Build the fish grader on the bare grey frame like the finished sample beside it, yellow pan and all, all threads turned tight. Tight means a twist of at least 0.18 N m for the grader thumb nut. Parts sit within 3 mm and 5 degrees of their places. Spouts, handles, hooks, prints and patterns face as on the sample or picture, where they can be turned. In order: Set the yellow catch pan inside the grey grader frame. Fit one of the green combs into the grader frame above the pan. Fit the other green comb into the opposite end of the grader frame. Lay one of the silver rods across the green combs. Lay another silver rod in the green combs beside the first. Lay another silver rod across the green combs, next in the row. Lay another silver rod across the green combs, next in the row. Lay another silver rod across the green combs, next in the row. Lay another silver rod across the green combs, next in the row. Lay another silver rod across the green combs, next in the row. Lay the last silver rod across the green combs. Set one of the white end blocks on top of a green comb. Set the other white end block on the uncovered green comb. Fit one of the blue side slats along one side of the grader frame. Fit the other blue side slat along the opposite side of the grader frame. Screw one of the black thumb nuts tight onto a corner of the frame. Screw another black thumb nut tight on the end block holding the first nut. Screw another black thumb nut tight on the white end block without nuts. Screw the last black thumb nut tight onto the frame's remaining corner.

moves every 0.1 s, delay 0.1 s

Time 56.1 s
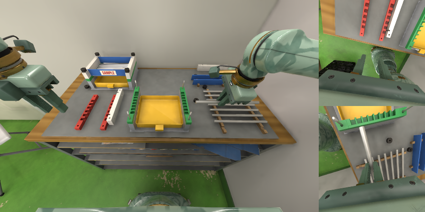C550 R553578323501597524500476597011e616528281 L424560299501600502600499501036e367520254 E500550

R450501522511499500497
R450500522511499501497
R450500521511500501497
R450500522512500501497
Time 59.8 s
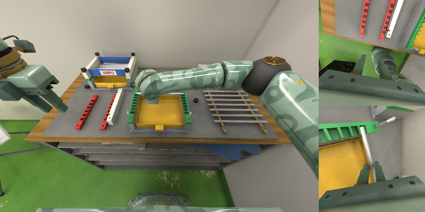C550 R492593349500577564500436577018e563539307 L424560299501600502600499501036e367520254 E500550

R500498498
R500491495
R501483492
R503474493
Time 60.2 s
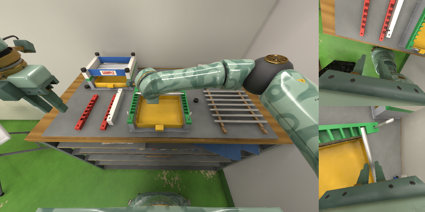C550 R492589348500577564500436577018e564536307 L424560299501600502600499501036e367520254 E500550

R508471495499500500500
R520480493496501500500
R534492490493501500500
R546499487491500500500
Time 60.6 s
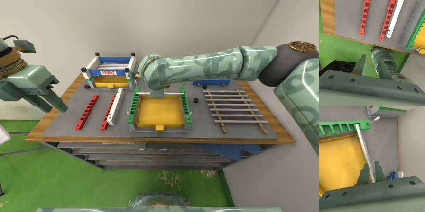C550 R503581344500581559500441581018e573530305 L424560299501600502600499501036e367520254 E500550

R552503485489500500500
R554504483489500500500
R555504483489500500500
R555505483489500500500
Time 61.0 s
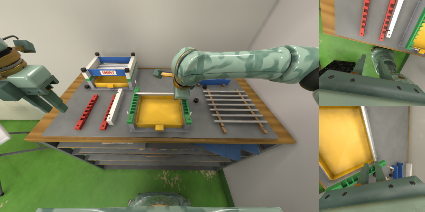C550 R524582338500588547500453588018e595530298 L424560299501600502600498501036e367520254 E500550

R555505483488500499500
R555504483488500499500
R555504483489500500503
R555504482489500500500
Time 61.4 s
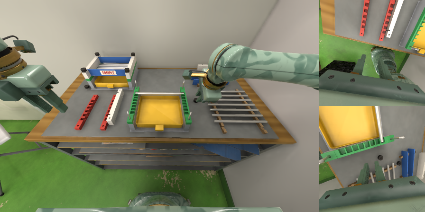C550 R547584331500595532500468595018e614532284 L424560299501600502600498501036e367520254 E500550

R555504483488501500500
R555504483488501500500
R555504483489500499500
R555503483489500499500
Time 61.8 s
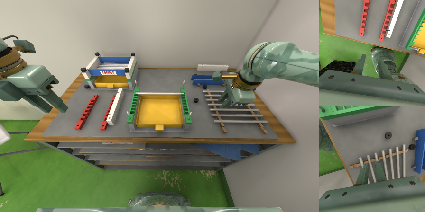C550 R574586323500599514500486599021e627534268 L424560299501600502600499501036e367520254 E500550

R554504484489500500500
R547506486490500500500
R537508488492500499500
R522511493495500499500
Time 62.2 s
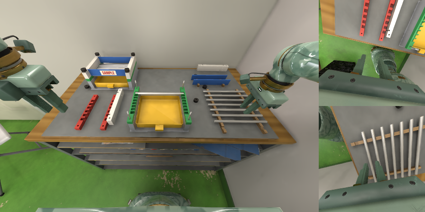C550 R590588318499600502500498600021e632535257 L424560299501600502600499501036e367520254 E500550

R510514497
R503510499
hold
hold
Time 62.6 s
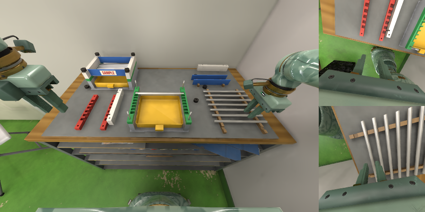C550 R593592317500600500500500600021e633537256 L424560299501600502600499501036e367520254 E500550

hold
hold
R500505499
R500512499
R500520499
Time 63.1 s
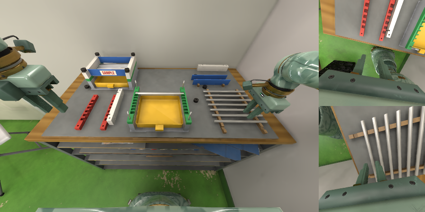C550 R593595317500600500500500600021e633537256 L424560299501600502600499501036e367520254 E500550

R500524499
R500524500
R500520500
R500515500
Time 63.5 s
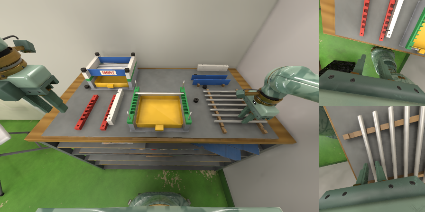C550 R593605317500600500500500600021e632540257 L424560299501600502600499501036e367520254 E500550

R500510499
R500505499
hold
hold
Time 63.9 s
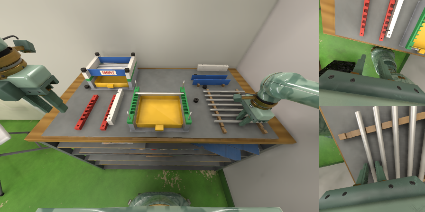C550 R593608317500600501500499600021e632541257 L424560299501600502600499501036e367520254 E500550

R500499500500500500487
hold
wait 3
R499499499500500500497
hold
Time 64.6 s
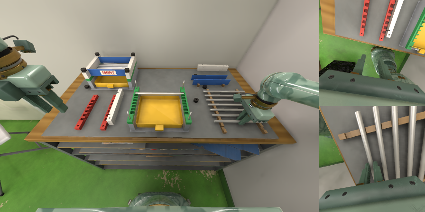C550 R593607317500600500500500600011e632541257 L424560299501600502600499501036e367520254 E500550

hold
hold
R500492500
R500482500
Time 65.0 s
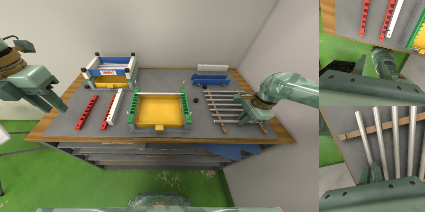C550 R593606317500600500500500600011e632541257 L424560299501600502600499501036e367520254 E500550

R500471499
R499462500
R494458501501500500500e500485501
R488458503503500500500
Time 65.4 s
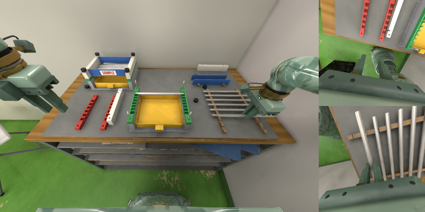C550 R592591317500600501500499600011e633536256 L424560299501600502600499501036e367520254 E500550

R477463507505500500500
R467471510506500500500
R458482513508500500500
R453491514510500500500
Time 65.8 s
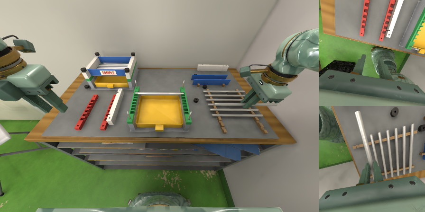C550 R578579321500599511500489599011e629531264 L424560299501600502600499501036e367519254 E500550

R451497514511500500500
R450500515511500500500
R449501515511500500500
R449501515511500501500
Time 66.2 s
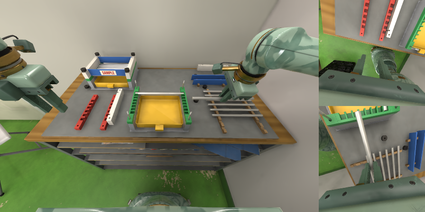C550 R557578327501596527500473596011e620530278 L424560298501600502600499501036e367519254 E500550

R449500515511500501500
R449500515511500500500
R449500515511500500500
R449501515511499501500
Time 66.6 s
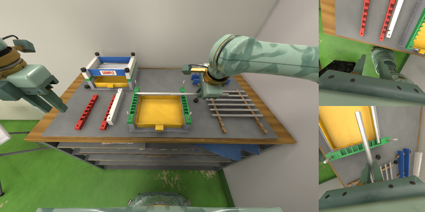C550 R535578334501591542500458591011e604528292 L424560298501600502600499501036e367519254 E500550

R449500515511499501500
R450500515512500500500
R450500515512500500500
R451500514511500500500
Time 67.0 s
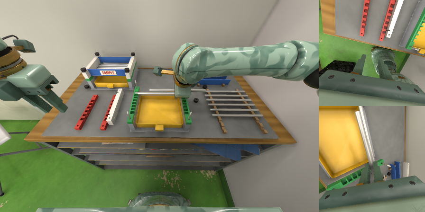C550 R513578340501583556500444583011e584528302 L424560298501600502600499501036e367519254 E500550

R459503512509500500500
R469506509507499500500
R483510505504499501500
R494513502502500501500
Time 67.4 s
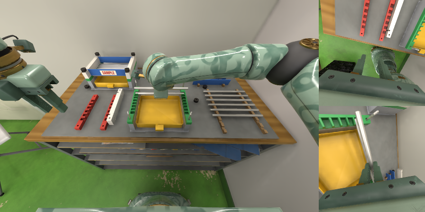C550 R499581344500577564500436577011e571531306 L424560298501600502600499501036e367519254 E500550

R499509501
hold
hold
hold
hold
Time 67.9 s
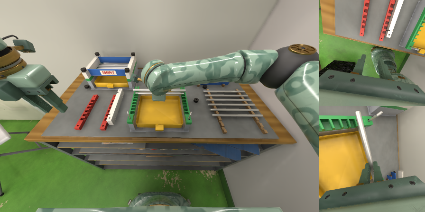C550 R498583345500577564500436577011e570532306 L424560299501600502600499501036e367520254 E500550

R501506499
R501511499500500499500
R501513499
R500512499
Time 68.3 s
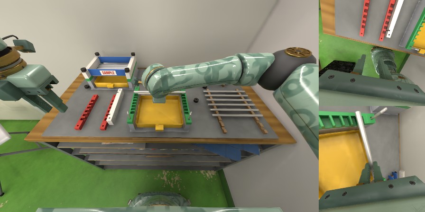C550 R499587345501577564500436577011e570535306 L424560298501600502600499501036e367520254 E500550

R500510499
R500508499
R500507500
R500506500
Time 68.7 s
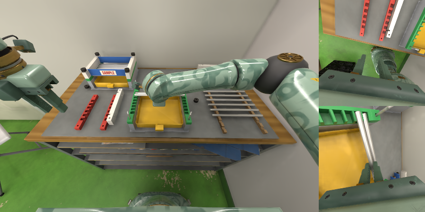C550 R499592345501577564500436577011e569537306 L424560298501600502600499501036e367520254 E500550

R500503499
hold
hold
R500500500500500500507
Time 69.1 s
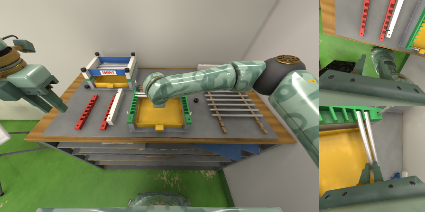C550 R499593345501577564500436577012e569538306 L424560298501600502600499501036e367520254 E500550

hold
hold
hold
R500498498
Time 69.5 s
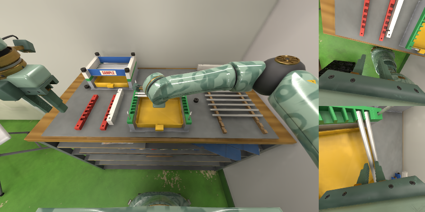C550 R499593345501577564500436577018e569538306 L424560298501600502600499501036e367520254 E500550

R500492495
R501485492
R502476493
R506471497499500500500
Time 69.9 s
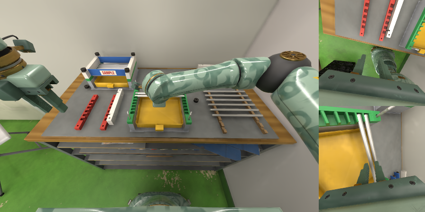C550 R499586342501576564500436576018e570534306 L424560298501600502600499501036e367520254 E500550

R517478497496500500500
R529490495494500500500
R541499492492500500500
R548503491490500500500
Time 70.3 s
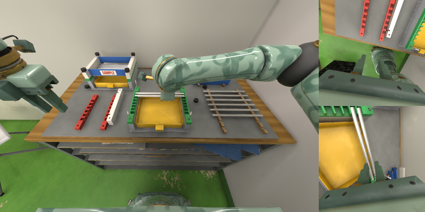C550 R511581340501582558500442582018e582530303 L424560298501600502600499501036e367520254 E500550

R551504490489500500500
R553504490488500500500
R553504490488500500500
R553504490488501500500
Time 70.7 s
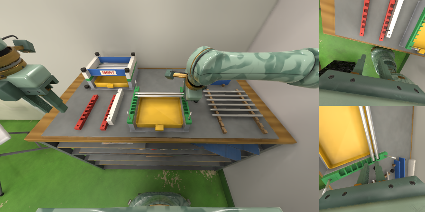C550 R533583336500590544500456590018e603531293 L424560298501600502600498501036e367520254 E500550

R552505490489501500500
R552504490489500500503
R553504490488500499500
R553503490489500499500
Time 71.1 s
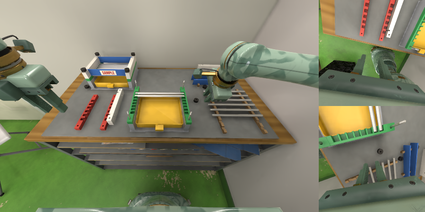C550 R556584332500596528500472596021e618533280 L424560299501600502600499501036e367520254 E500550

R552503490489500500500
R552503490489501500500
R552503490489501500500
R549503491489500499500
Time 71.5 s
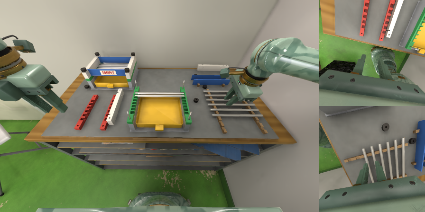C550 R578586328499599512500488599021e627534268 L424560299501600502600499501036e367520254 E500550

R542505492490500499500
R532508494493500500500
R518512496496500500500
R507513498
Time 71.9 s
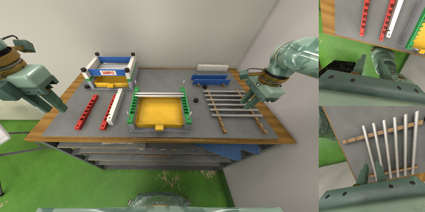C550 R592590326499600501500499600021e630536263 L424560299501600502600499501036e367520254 E500550

R502508499
hold
hold
hold
hold
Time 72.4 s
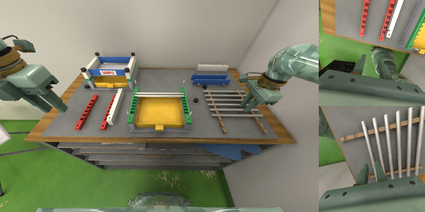C550 R593592325499600500500500600021e630537263 L424560299501600502600499501036e367520254 E500550

hold
R500505500
R500512500
R500520500
R500525500
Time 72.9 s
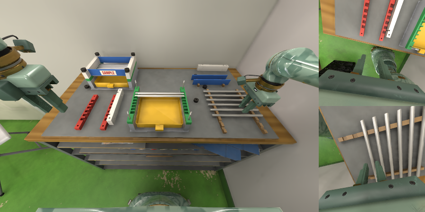C550 R593597326499600500500500600021e630538263 L424560299501600502600499501036e367520254 E500550

R500524500
R500520499
R500515499
R500510499500500499500
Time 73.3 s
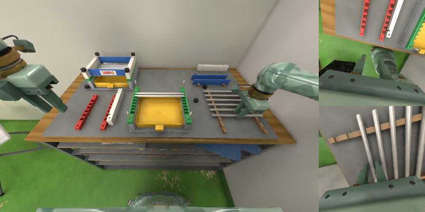C550 R593606326499600500500500600021e629541263 L424560298501600502600499501036e367520254 E500550

R500504500
R500501500
hold
hold
R500499499500500500487
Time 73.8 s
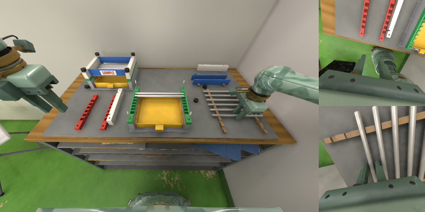C550 R593607326500600500500500600021e629542264 L424560299501600502600499501036e367520254 E500550

hold
hold
hold
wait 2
R500490500
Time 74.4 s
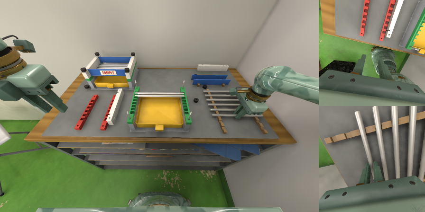C550 R593607326500600500500500600011e629542264 L424560298501600502600499501036e367520254 E500550

R500480500
R499468500e502486497
R497459500
R492455501502500500500
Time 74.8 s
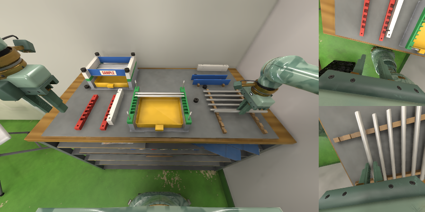C550 R592595326500600501500499600011e630537263 L424560299501600502600499501036e367520254 E500550

R484457502503500501500
R471464504506500500500
R459474506508500500500
R450486508510500500500
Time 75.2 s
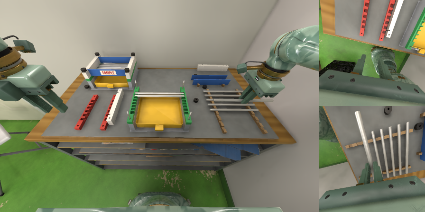C550 R581579327500600509500491600011e627532267 L424560299501600502600499501036e367520254 E500550

R446495509511500500500
R445499509512500500500
R445500508512500501500
R444501508512499501500
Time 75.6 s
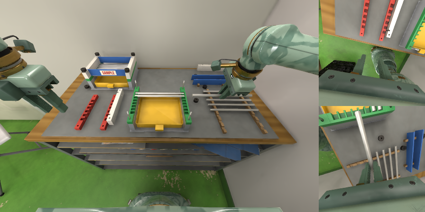C550 R557578331501597526501474597011e619530279 L424560299501600502600499501036e367520254 E500550

R444501509512499500500
R444500509512500500500
R445500509512500501500
R445500508512500501500
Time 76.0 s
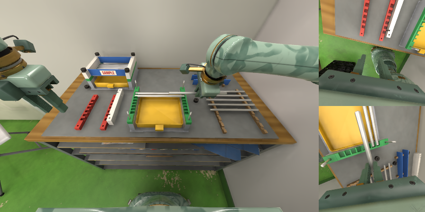C550 R533578335501590543500457590011e603529293 L424560299501600502600499501036e367519254 E500550

R445500508512500500500
R444500509513499500500
R446501509512499500500
R454502507510500500500
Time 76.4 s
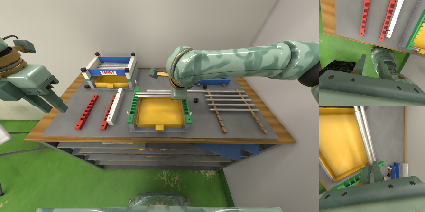C550 R509579339501582558500442582011e581528303 L424560299501600502600499501036e367519254 E500550

R464505505508500500500
R478510503505500501500
R491513502503500501500
R499509501
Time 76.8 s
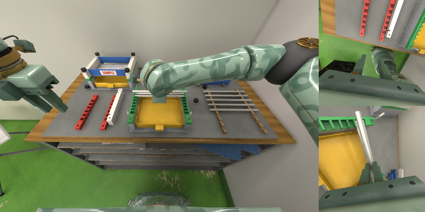C550 R498583340500576564501436576011e570530306 L424560299501600502600499501036e367520254 E500550

hold
R501500499
hold
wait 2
R500505500500500499500
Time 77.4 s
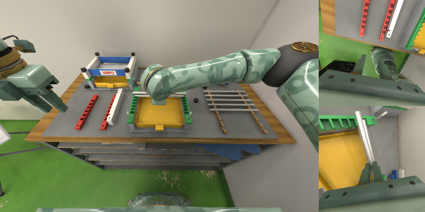C550 R499584340500576565501435576011e570531306 L424560299501600502600499501036e367520254 E500550

R500511499
R500514499
R500513499500500499500
R500510500
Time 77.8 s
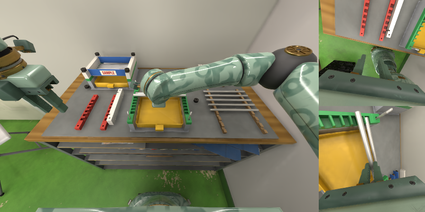C550 R499589340501576564500436576011e569534306 L424560299501600502600499501036e367520254 E500550

R500508500
R501507499
R501506499
R500503500
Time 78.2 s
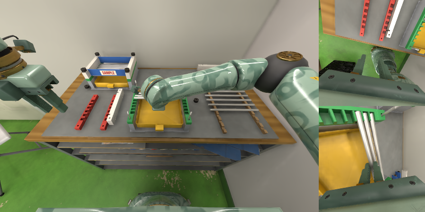C550 R499592340502576564499436576011e569537306 L424560299501600502600499501036e367520254 E500550

hold
hold
R500500500500500500510
R500500499500500500507
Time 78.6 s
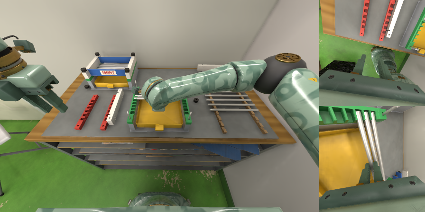C550 R498593340501576565500435576016e569537306 L424560299501600502600499501036e367520254 E500550

hold
hold
R500496498
R500489494
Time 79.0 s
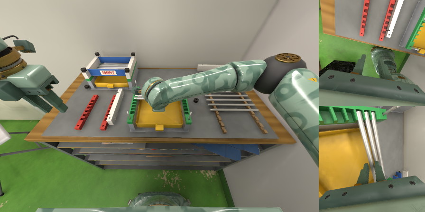C550 R499593340501576564500436576018e569537306 L424560299501600502600499501036e367520254 E500550

R501480493
R503472495
R511474498498500500500
R523484498495500500500
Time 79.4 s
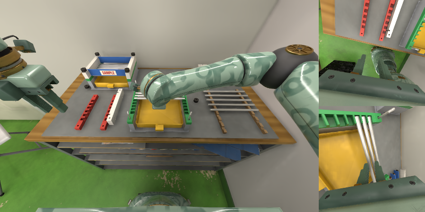C550 R499584338501577564500436577018e572529305 L424560299501600502600499501036e367520254 E500550

R535495498492500500500
R545501498490500500500
R551504498489500500500
R552504498489500500500
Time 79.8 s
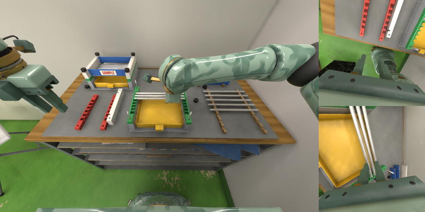C550 R516582337501584554500446584018e590530300 L424560299501600502600499501036e367520254 E500550

R552503497489500500500
R552503497489501500500
R552504497489501500500
R552504497489500500500
